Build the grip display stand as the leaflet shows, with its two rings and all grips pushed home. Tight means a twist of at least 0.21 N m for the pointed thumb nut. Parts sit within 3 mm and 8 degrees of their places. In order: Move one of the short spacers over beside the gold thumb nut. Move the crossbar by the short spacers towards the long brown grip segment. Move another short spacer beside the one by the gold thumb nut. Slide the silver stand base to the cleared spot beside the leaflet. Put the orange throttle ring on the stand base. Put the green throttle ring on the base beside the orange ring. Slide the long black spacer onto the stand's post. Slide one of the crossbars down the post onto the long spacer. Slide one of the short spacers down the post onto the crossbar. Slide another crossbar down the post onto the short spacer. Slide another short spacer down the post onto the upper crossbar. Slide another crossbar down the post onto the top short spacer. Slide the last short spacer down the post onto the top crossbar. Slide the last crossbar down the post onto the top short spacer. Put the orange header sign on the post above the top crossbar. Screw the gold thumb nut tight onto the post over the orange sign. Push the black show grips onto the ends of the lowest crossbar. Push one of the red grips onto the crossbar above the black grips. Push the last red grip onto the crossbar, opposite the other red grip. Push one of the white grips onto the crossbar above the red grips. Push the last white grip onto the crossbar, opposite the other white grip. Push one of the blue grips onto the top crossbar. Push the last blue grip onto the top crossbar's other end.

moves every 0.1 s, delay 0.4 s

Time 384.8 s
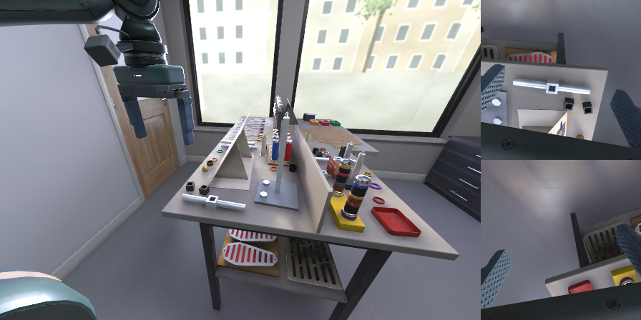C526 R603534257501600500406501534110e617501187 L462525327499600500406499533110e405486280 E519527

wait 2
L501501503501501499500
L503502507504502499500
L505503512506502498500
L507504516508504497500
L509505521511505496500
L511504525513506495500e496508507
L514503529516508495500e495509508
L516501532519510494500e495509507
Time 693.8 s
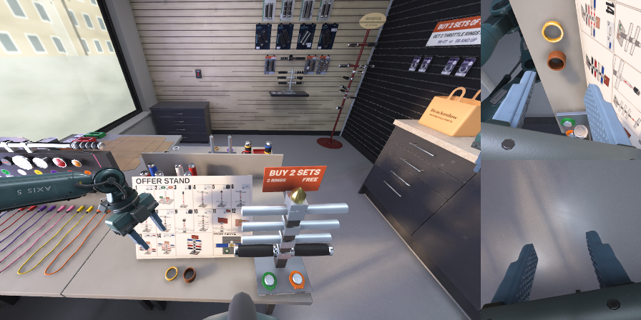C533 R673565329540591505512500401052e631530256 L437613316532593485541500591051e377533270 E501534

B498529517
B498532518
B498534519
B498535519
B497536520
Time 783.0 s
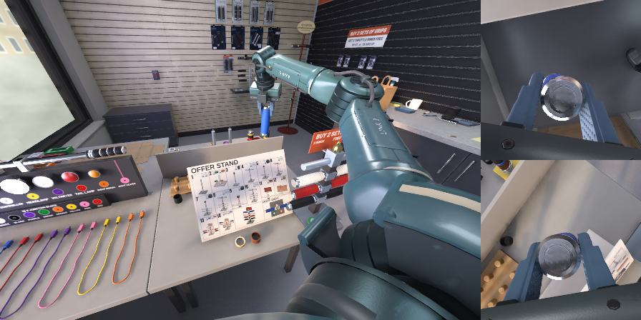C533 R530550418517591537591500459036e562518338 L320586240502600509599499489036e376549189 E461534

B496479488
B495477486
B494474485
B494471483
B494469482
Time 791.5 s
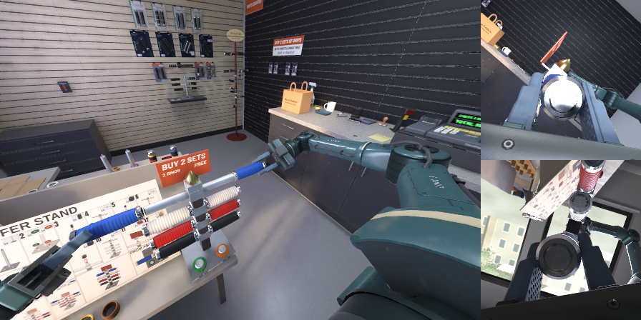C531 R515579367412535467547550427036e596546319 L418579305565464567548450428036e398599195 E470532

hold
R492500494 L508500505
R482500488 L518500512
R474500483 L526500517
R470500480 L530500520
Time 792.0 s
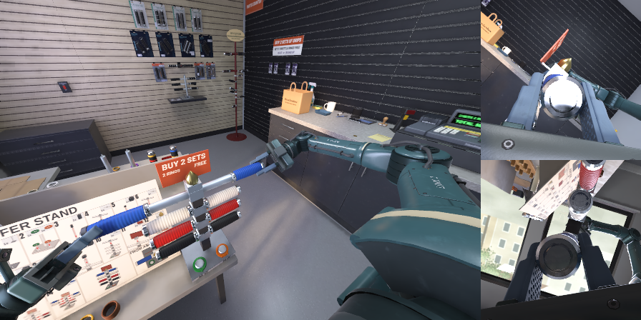C531 R514579366412535467547550427036e596546319 L421579307565464567548450428036e399600196 E470532

R470500479 L530500520
R473500481 L527500518499500500500
R480500485 L520500513
R486501490501500499500 L513500508
R489501492 L509500506
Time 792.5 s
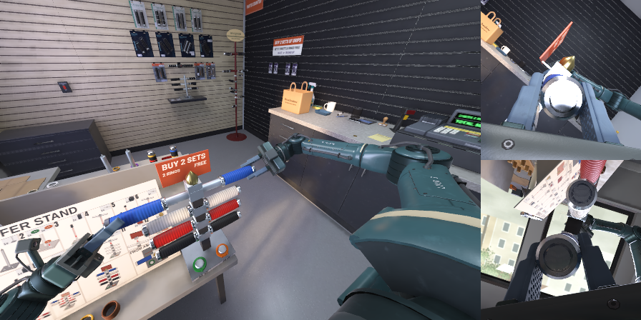C531 R503579359412534467547550427036e596546319 L431579314565464567548450428036e402603202 E470532

R491501492 L508500505
R494501494 L504500503
L504500503
R498501497
hold
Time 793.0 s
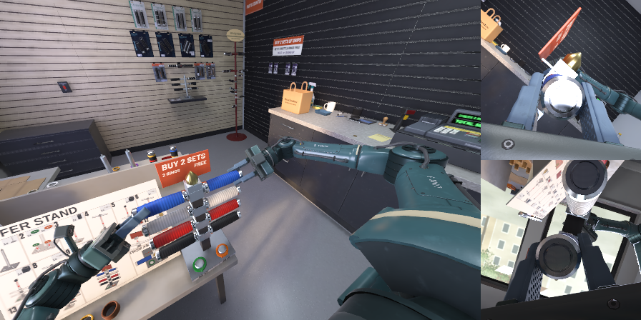C531 R493578353412535468547550427036e595546319 L441579320565465568548450428036e406605209 E470532

R498501497499499500516 L504500502500500500515
R499501498 L502500501
R501500501 L500500500
hold
R502499501 L497501497
R508497503 L493504493
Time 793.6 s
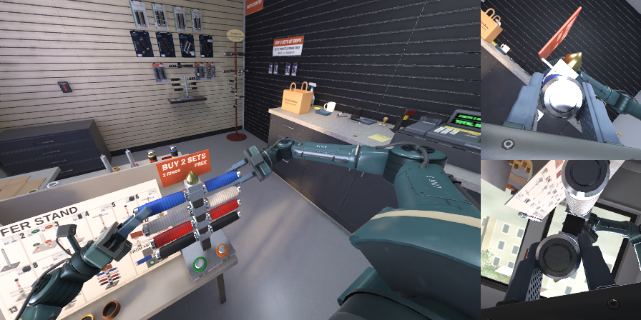C531 R492579352412536468547550427038e595546320 L442579321565465568548450428038e406605209 E470532

R516494507 L487507487
R524490510 L480510480
R530490513500500500534 L475510476500500500534
R535497518 L468507476
R538505523e502497499 L465502478
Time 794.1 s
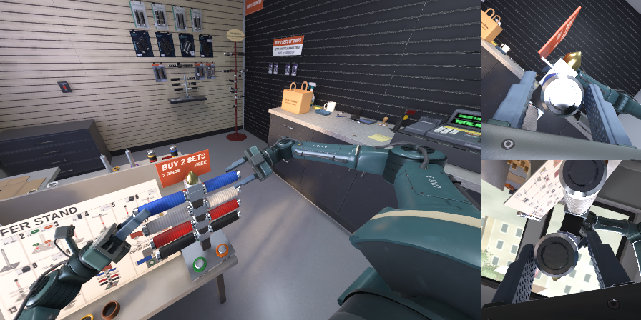C531 R494578352412535467547550427052e595546319 L441580319565465568548450428051e406605208 E470532

R538509525 L471500483
R534509523 L480500489
R526507517 L490500495
R517504511
R508502506 L500500500
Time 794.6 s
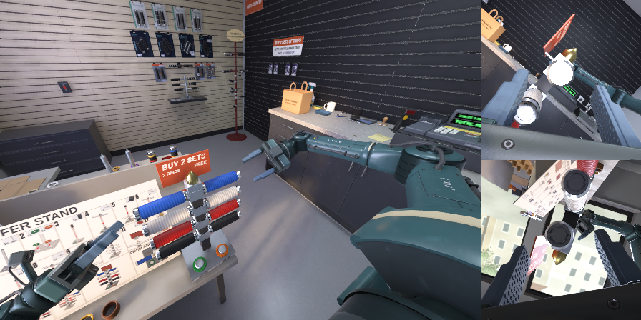C531 R511576361412535467547550427072e599545317 L426584307565465568548450428070e402602196 E470532

hold
hold
hold
hold
hold
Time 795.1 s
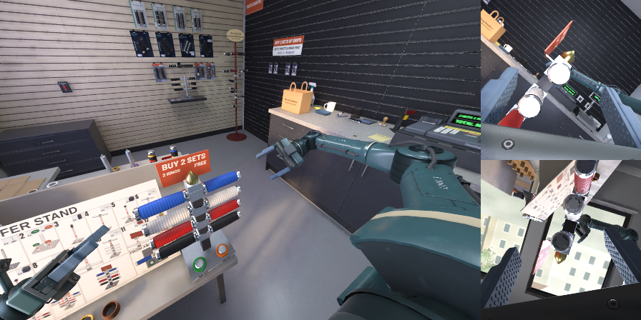C531 R523579369412535467547550427086e597546318 L420584304565465568548450428085e400601194 E470532

hold
hold
hold
hold
hold
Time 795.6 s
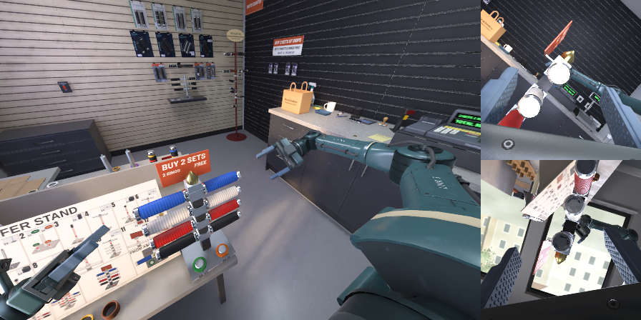C531 R523579369412535467547550427086e597546318 L420584304565465568548450428085e401601194 E470532

hold
hold
hold
hold
hold
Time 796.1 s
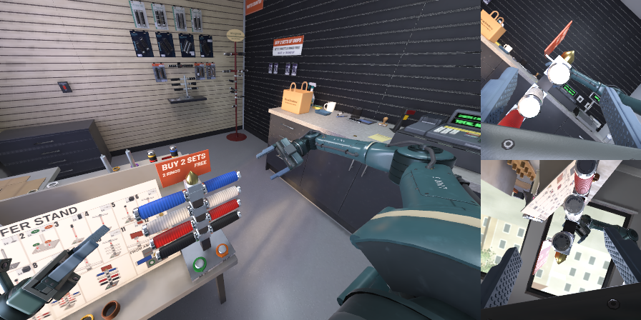C531 R523579369412535467547550427086e597546318 L420584304565465568548450428085e401601194 E470532

done
